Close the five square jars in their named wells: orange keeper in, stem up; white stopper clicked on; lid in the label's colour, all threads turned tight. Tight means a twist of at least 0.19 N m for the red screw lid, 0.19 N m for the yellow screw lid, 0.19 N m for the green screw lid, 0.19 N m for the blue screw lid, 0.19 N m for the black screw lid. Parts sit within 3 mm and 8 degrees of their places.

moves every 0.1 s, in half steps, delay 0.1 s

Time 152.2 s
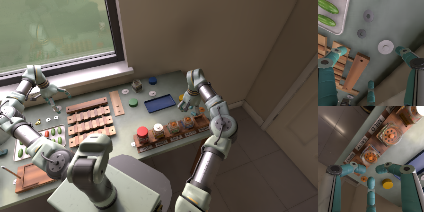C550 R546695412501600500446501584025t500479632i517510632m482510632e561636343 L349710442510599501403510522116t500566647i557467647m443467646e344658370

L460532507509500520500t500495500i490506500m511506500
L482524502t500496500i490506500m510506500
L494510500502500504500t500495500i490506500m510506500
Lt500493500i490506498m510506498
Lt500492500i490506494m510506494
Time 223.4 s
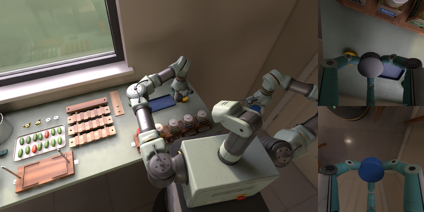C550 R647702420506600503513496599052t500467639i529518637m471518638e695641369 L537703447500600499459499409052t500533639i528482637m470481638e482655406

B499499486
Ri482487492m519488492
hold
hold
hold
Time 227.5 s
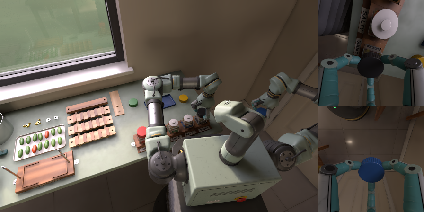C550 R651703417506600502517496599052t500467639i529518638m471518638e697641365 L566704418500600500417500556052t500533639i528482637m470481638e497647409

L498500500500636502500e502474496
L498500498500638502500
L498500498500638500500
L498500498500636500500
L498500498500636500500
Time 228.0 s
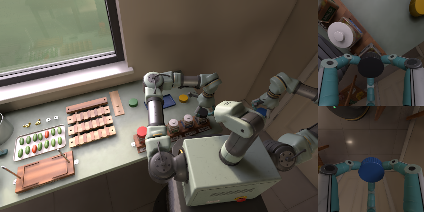C550 R651703417506600502517496599052t500467639i529518638m471518638e697642365 L567704418500600500506500600052t500533639i528482637m470482638e497641408

L498500498500636500500
L498500498502636500500i482510493
L500500498502636500500
L500500498502638500500
L500500498500638500500
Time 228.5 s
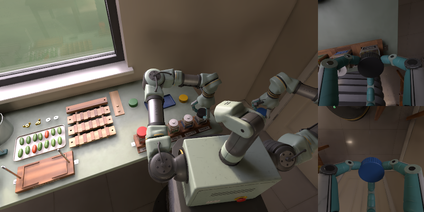C550 R651703417506600503517496599052t500467639i529518638m471518638e697642365 L567705418501600500588499547052t500533639i528482637m470482638e498635407

L498500498500636500500
L498500496502636500500
L498500498502636500500
L498500496500638500500
L498500498500638500500
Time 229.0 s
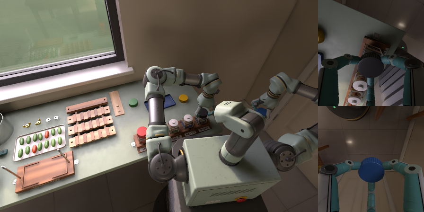C550 R651703417506600503517496599052t500467639i529518638m471518638e697642365 L567705418500600500586500448052t500533639i528482638m470482638e499631406

L498500498500636498500
L498500498500636498500
L496500498500636500500
L498502496500638500500
L498502498500638500500
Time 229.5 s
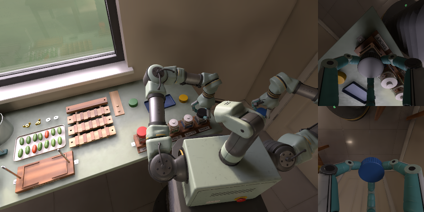C550 R651703417506600503517496599052t500467639i529518638m471518638e697642365 L567705417500600499489499401052t500533639i528482638m470482638e500628405

L496500498500630500500
L496500498500590500500
L498500498500546500500
hold
L498500498500504500500
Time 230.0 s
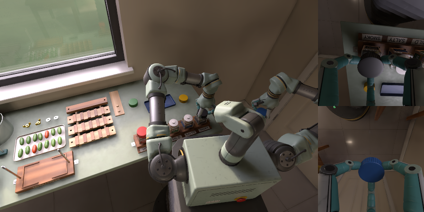C550 R651703417506600503517496599052t500467639i529518638m471518638e697642365 L567705417500600500443499418052t500533639i528482638m470481638e500627405

hold
hold
Lt500487494i486508495m517510494
L498498500500498500500t500496499i495503499m506503499
L498496500500490500500t500501501i500500501m500500501
L498494498500476500500t500502503i501499503m498499503
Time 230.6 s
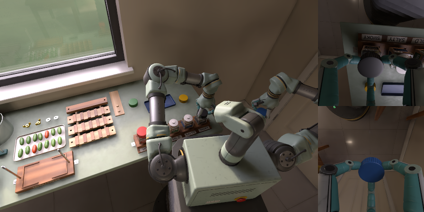C550 R651703417506600503517496599052t500467639i529518638m471518638e697642365 L567705417500600500443500418054t500534640i530482638m470481639e500627405

L498494498500448500500t500502504i502498505m497499505e498510504
L498496498500420500500t500502504i502498505m497499505
L498496498500396500500i501498504m499499503
L498498498500380500500t500502501i501499501m499500501
L498496498500374500500t500503500i502500500m499500500
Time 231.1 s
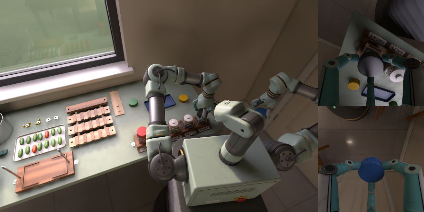C550 R651703417506600502517496599052t500467639i529518638m471518638e697641365 L567705417500600499509499400062t500538644i533479644m466479644e499629405

L498498498500370500500t500504500m498500500
L498496498500370500500i503500500
L498498498500370500500
L498498498502370500500t500501499
L498498498502370500500
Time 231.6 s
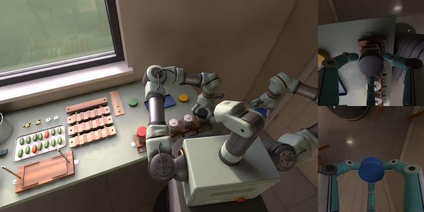C550 R651703417506600502517496599052t500467639i529518638m471518638e697641365 L567704418500600499582500443066t500541644i535479644m465479644e499631406

L498498498500370500500e498522506
L498498498500370500500
L498498498500370500500
L500496498500368500500
L498498498500368500500
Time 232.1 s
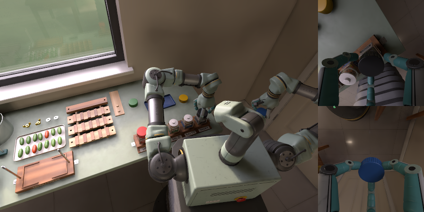C550 R651703417506600502517496599052t500467639i529518638m471518638e697642365 L567704418500600500593500537067t500542643i536479644m465479644e498635407

L498498498500370500500
L498498498502370500500
L498498498500370500500
L500496498500370500500e500526506
L498496498500370500500t500497497i497502495m503502495
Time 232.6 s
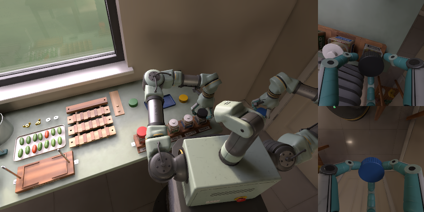C550 R651703417506600503517496599052t500467639i529518638m471518638e697642365 L567704418500600500520500598067t500542643i536479644m465479644e497639408

Ri481488492m518488492 L498498498500370500500t500495494i496503494m504502494
L498498498500376500500t500495494m504502494
L498498498500412500500t500496495i496502494m504502494
L498498498t500497497i499500499m501501499
Lt500498500i499500500
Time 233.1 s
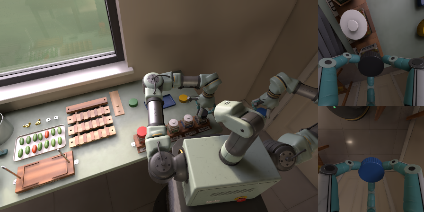C550 R651703417506600502517496599052t500467639i529518638m471518638e697641365 L567705418500600500447500585056t500536637i531482636m469481636e497643409

Lt500495502i492505498m508506498
Lt500489500i483510493m517511493
L498496498500508500500t500484497i478513490m522513489
L498496498500542500500t500484495
L498498498500584500500i480510491m520511490
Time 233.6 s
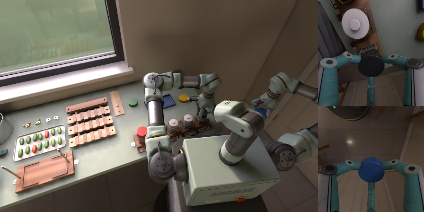C550 R651703417506600502517496599052t500467639i529518638m471518638e697641365 L567704418500600500452500588052t500535640i529484637m471483637e497643409

L500498498500612500500t500483494
L500498496500624500500
L500498496500626500500i481511491
L500498496500628500500
L498498496500628500500
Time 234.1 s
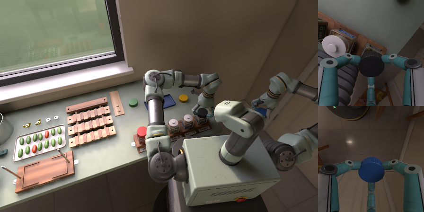C550 R651703417506600502517496599052t500467639i529518638m471518638e697641365 L567705418500600500547500588052t500534640i529484637m471483637e498637408

L498498498500628500500e502490498
L498498498500628500500
L498498498498628500500
L498498496498628500500
L498498496500628500500
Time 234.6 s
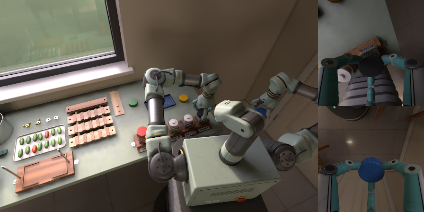C550 R651703417506600502517496599052t500467639i529518638m471518638e697641365 L567705418500600500599500512052t500534640i529484637m471483637e498634407

L498498496500628500500t500483493m520511491
L498498496500628500500
L498498496500628500500
L498498498500624500500
L498498498502602500500
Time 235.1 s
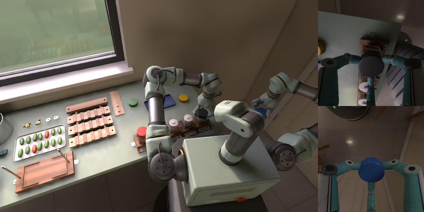C550 R651703417506600502517496599052t500467639i529518638m471518638e697641365 L567705418500600499573499432052t500534640i529483637m471483637e499631406

L498498498502576500500
L498498498502558500500t500483492i482512492m520511491
L498498498500552500500
Rm519489493 L498498498500550500500
L498496498500550500500
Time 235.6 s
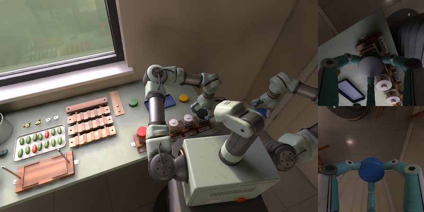C550 R651703417506600503517496599052t500467639i529518638m471518638e697641365 L567705418500600499532499405052t500534640i529483637m471483637e499630406

L498496498500550500500
L498496498500550500500
L498496498502550500500
L496496496502548500500
L496496496502540500500t500483492m522509491
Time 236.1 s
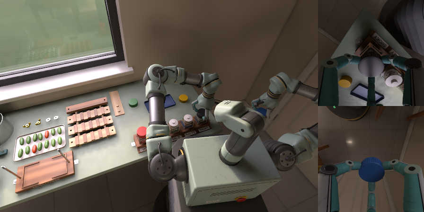C550 R651703417506600502517496599052t500467639i529518638m471519639e697641365 L567705418500600500496500400052t500534640i528482637m469484637e500629405

L498498498500494500500
Li484515492
Rm519487491
hold
Lt500483492i480512491m519512491
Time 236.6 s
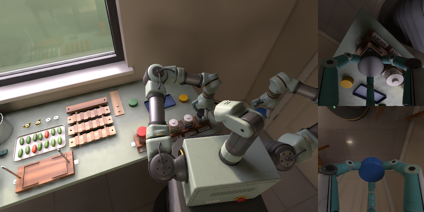C550 R651703417506600503517496599052t500467639i529519638m471519639e697641365 L567705418500600500499500400052t500533639i531484638m472481637e500629405

Lt500486494i485509494m514509494
L500496496t500495498i494503498m505503498
Lt500501501i501500501m500500501
L498494498t500501502i502500503m499499503
R496496498 L498490498t500503504i503499505m498499505
R478494495500494500500 L498474498t500503504i503499505m498499505
R452488493500488500500 L498454498500496500500t500502503i501499503m499499504
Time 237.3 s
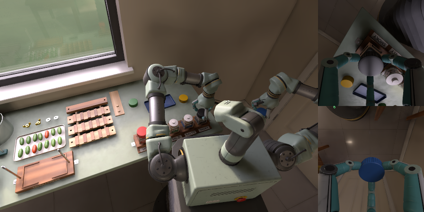C550 R650702417506600503516496599052t500467639i529519638m471519639e697641366 L567704418500600500499500400060t500537643i534482643m468479642e500628405

R416482490498478500500 L490428502500480500500i500500501
R386474487498470498500 L476416505500460500500t500503502i501499502m498499502
R362472484498464498500 L448440517500438500500t500504502i502498502m496500502
R348468482498462500500 L421474526500422500500t500504501i502497501m496500501
R344470482498460500500 L401504533500414500500
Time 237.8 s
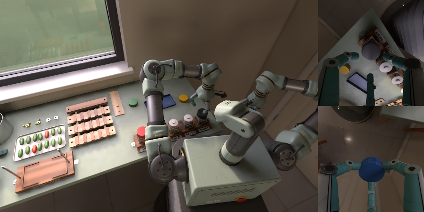C550 R626698414507600503494498600052t500467639i529519638m471519639e684631382 L560691420500600500531500405067t500541646i536480645m465479646e493620401

R342468482496458500500e383444599 L395514535500410500500m498500500
R342468482496458500500e372446593 L393518535500410500500
R342468482496458500500 L395518535500410500500
R342468482498460500500 L395518533500410502500
R342470482498460500500 L395518535500410502500
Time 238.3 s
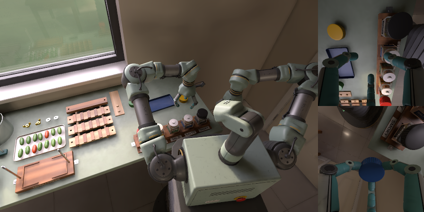C550 R592691411508600503464500593052t500467639i529519638m471519639e656619402 L537695429500600499584499446069t500542646i537479645m463479646e475624398

R342470482498460502500 L395518535500410502500
R344470482496458502500 L395518535502410500500
R350470482496460500500 L395516535502410502500
R364474484498464500500 L395516535500410502500
R398492487498472500500 L397516535500410500500
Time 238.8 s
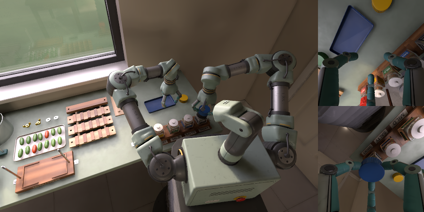C550 R559685408507600502438503578052t500467639i529519638m471519639e623614410 L514699437500600500599500511069t500542646i537479645m463479646e460629393

R436510492500480502500 L397518535500410500500
R470516495500488502500 L399518535500410502500
L399516537500410502500
L399516537502410502500
L397516535502410502500
